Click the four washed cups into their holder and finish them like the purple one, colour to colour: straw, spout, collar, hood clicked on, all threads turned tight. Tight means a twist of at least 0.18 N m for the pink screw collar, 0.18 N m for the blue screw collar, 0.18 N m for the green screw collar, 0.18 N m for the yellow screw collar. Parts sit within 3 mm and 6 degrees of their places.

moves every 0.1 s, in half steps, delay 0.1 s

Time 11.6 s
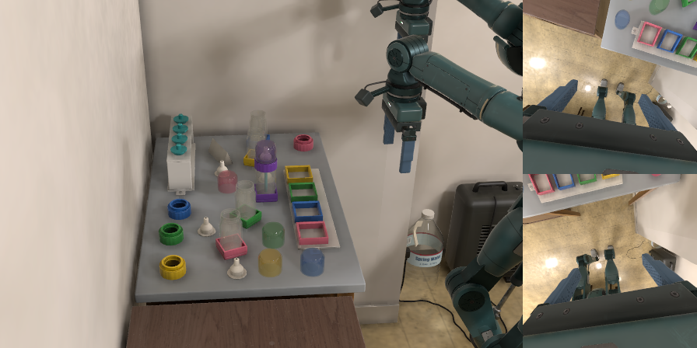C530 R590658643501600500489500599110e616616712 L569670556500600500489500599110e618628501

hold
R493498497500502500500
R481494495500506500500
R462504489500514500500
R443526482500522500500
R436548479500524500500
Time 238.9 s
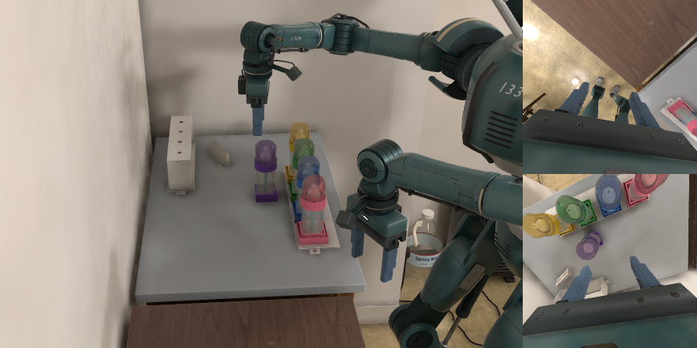C530 R500682614501600500494500400070e550644666 L550694498501600500449500586072e605630448

done
